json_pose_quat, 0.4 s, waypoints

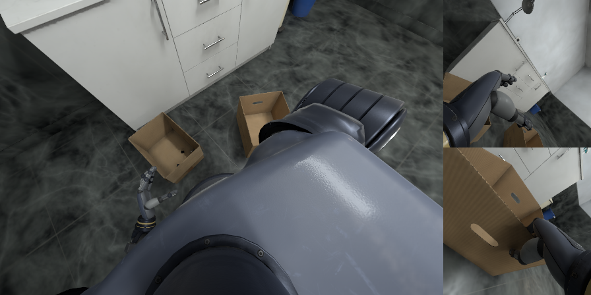R 123 -591 202, 15 -29 -95, 89 -38 26, 7, tips 16 32 124, 22 54 127, 8 54 123, -12 54 121, -26 54 109. L 291 75 551, 9 -99 8, -96 -11 -24, 96, tips 15 12 123, 21 -106 124, 4 -106 125, -13 -107 122, -28 -104 102. Camera 93 -36 1096, 28 -23 -93, -64 -77 0
{"right": {"position": [0.123, -0.591, 0.202], "rotation": [0.165, 0.830, 0.532, -0.014], "gripper": 0.007, "thumb": [0.016, 0.032, 0.124], "index": [0.022, 0.054, 0.127], "middle": [0.008, 0.054, 0.123], "ring": [-0.012, 0.054, 0.121], "little": [-0.026, 0.054, 0.109]}, "left": {"position": [0.291, 0.075, 0.551], "rotation": [0.424, 0.442, -0.517, 0.598], "gripper": 0.096, "thumb": [0.015, 0.012, 0.123], "index": [0.021, -0.106, 0.124], "middle": [0.004, -0.106, 0.125], "ring": [-0.013, -0.107, 0.122], "little": [-0.028, -0.104, 0.102]}}

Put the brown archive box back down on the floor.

{"right": {"position": [0.122, -0.593, 0.259], "rotation": [0.161, 0.832, 0.531, -0.019], "gripper": 0.044, "thumb": [0.015, 0.017, 0.124], "index": [0.022, 0.077, 0.126], "middle": [0.005, 0.076, 0.125], "ring": [-0.013, 0.076, 0.121], "little": [-0.027, 0.077, 0.109]}, "left": {"position": [0.290, 0.075, 0.551]}}
